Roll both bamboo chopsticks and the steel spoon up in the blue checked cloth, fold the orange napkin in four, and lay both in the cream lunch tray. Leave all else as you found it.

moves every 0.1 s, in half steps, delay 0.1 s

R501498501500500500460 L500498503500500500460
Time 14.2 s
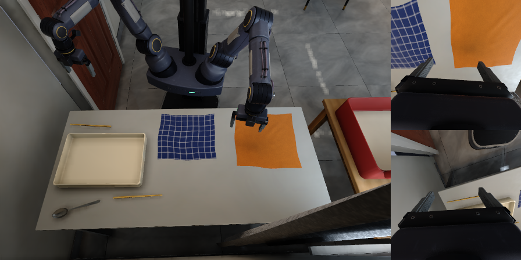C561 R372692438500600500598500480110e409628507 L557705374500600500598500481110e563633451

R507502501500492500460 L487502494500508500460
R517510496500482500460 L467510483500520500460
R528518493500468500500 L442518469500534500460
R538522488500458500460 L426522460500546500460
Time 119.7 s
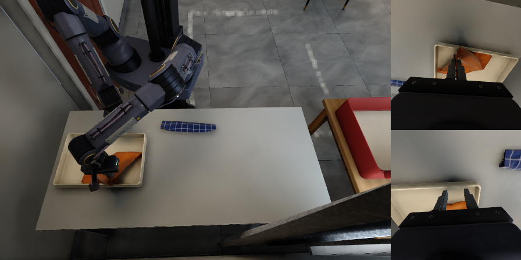C561 R424720383500600500600500505040e396601426 L423704321500600500400500491002e481630373

hold
hold
hold
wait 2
R500496500492502500520 L496476510
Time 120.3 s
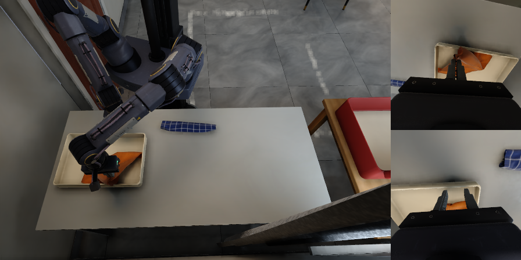C561 R424720383500600500600500505040e396601425 L424704322500600500400500491002e481630373

R500494494484502499500 L492452517
R500492494474500499500 L489430525
R498492490469500499500 L489422528
R499488489463500499500 L489414528
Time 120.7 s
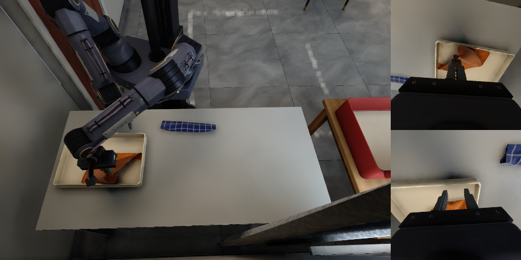C561 R424719381500600490600500504040e398599429 L423696324500600500400500490002e481626375

R501488487462500498500 L490414529
R501488487462500498500 L492420527
R499490489462500498500 L494424524
R499490489462500498500 L496426523
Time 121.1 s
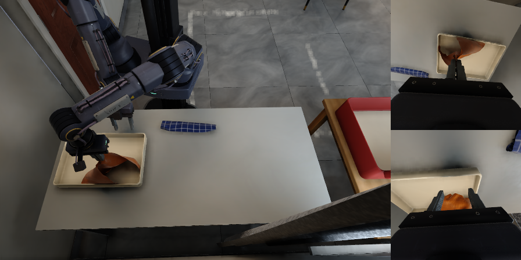C561 R424717379501593464600500504060e410594437 L420679330500600500400500491002e481618380

R501488487462500498500 L497430521
R499486486462500498500 L498432520
R498486487464500498500 L501434520
R498490490473500500500e588554522 L500440518
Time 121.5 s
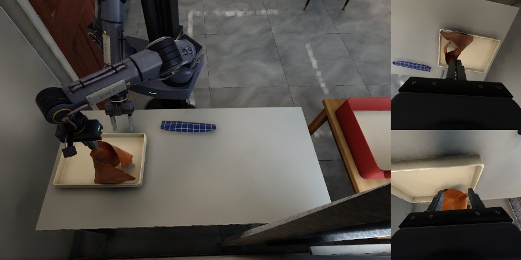C561 R424715376503580441600500504060e438600446 L420664334500600500400500491002e479614384

R498494493482500500500e560542514 L499452516
R500496497489500501500 L499470510
hold
hold
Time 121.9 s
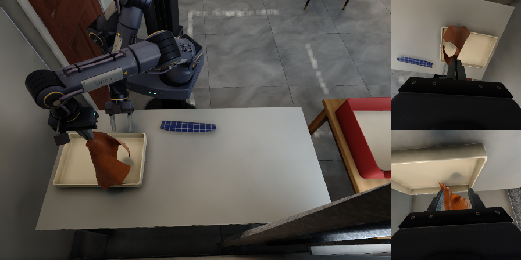C561 R423714374503571430600500504060e452609450 L420654336500600500400500491002e478611386

hold
hold
hold
hold
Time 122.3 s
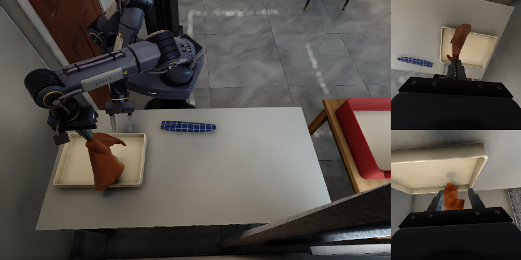C561 R423714374503571429600500504060e453609450 L420654336500600500400500491002e478611387

hold
hold
hold
hold
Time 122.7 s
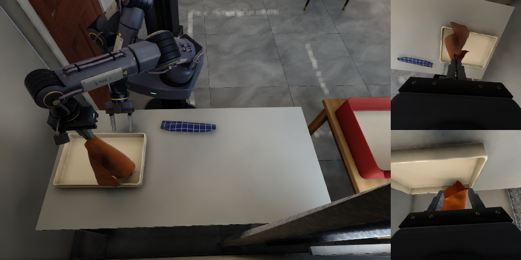C561 R423714374503571429600500504060e453609450 L420654336500600500400500491002e478611387

hold
hold
hold
hold
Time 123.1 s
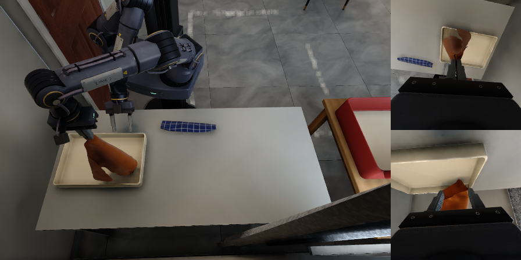C561 R424714374503571429600500504060e453609450 L420654336500600500400500491002e478611387

hold
hold
hold
hold
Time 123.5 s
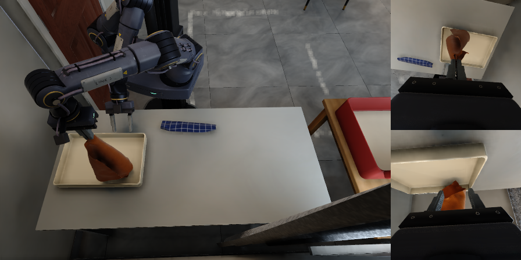C561 R424714374503571429600500504060e453609450 L420654336500600500400500491002e478611387

hold
hold
hold
hold
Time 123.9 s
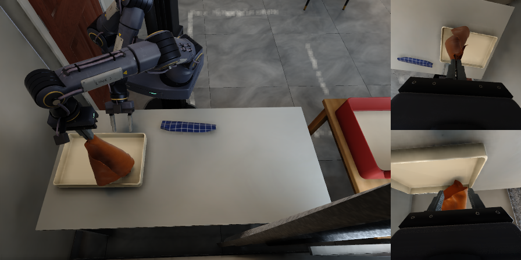C561 R423714374503571429600500504060e453609450 L420654336500600500400500491002e478611387

hold
hold
hold
hold
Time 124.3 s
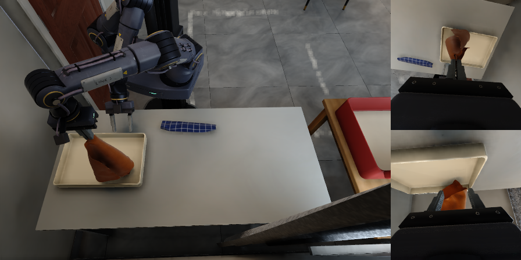C561 R423714374503571429600500504060e453609450 L420654336500600500400500491002e478611387

hold
hold
hold
hold
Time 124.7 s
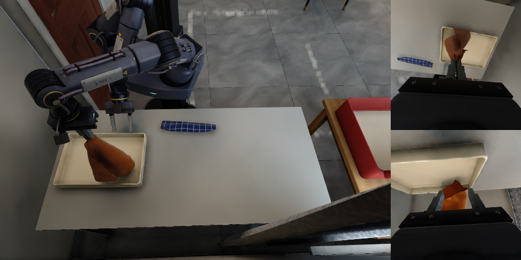C561 R424714374503571429600500504060e453609450 L420654336500600500400500491002e478611387

hold
hold
hold
hold
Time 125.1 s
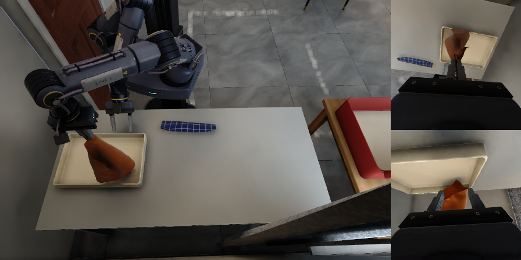C561 R423714374503571429600500504060e453609450 L420654336500600500400500491002e478611387

hold
hold
hold
hold
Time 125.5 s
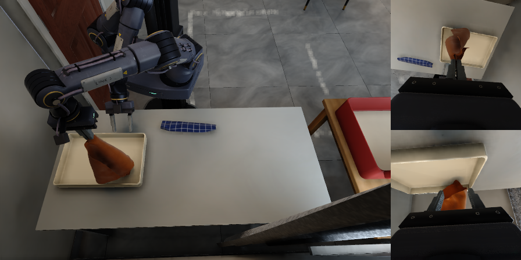C561 R423714374503571429600500504060e453609450 L420654336500600500400500491002e478611387

hold
hold
hold
hold
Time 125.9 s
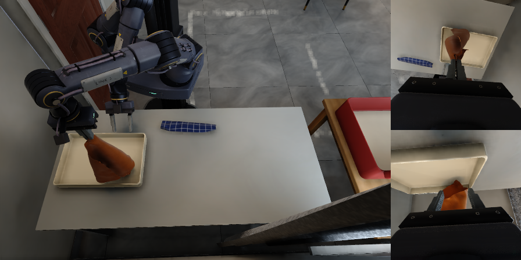C561 R424714374503571429600500504060e453609450 L420654336500600500400500491002e478611387

hold
hold
hold
hold
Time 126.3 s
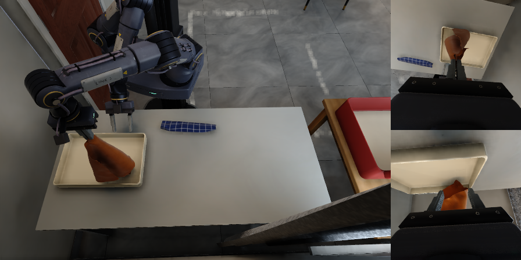C561 R423714374503571429600500504060e453609450 L420654336500600500400500491002e478611387

hold
hold
R497498500500498500490
R484496497500488500500
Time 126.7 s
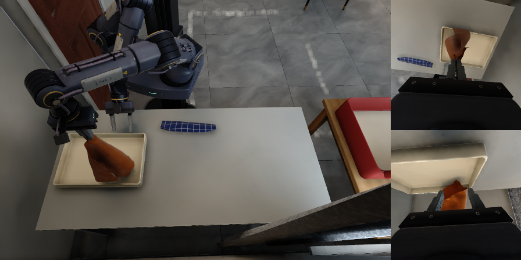C561 R423714374503571429600500504060e453609450 L420654336500600500400500491002e478611387

R468492490500478500500
R450490484500466500500
R438488482500456500500
R432486479499450499500e374480416
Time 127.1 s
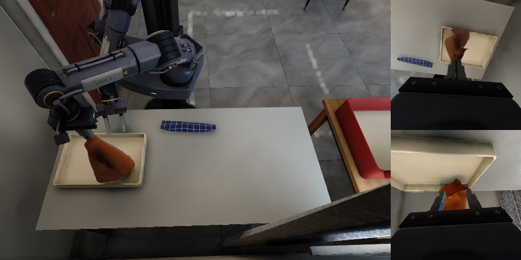C561 R416712371515571431597501523050e443605442 L420654336500600500400500491002e478611387

R435486479500448497500e383494430 L499498504
R435488477500448500500
R443490473500450500500
R452492467500450500500
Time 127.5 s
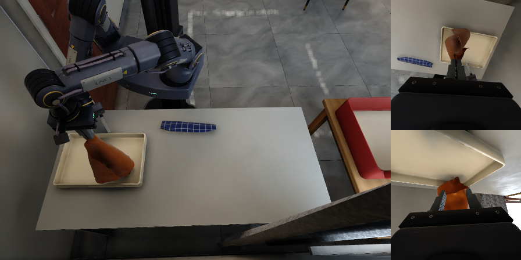C561 R402710366540570441583500556050e418603427 L420654337500600500400500491002e478611387

R458494463499450499500e441538446
R464496457499448499500e448550445
R471496455499450499500e450556447
R475496450497450497500e450562447
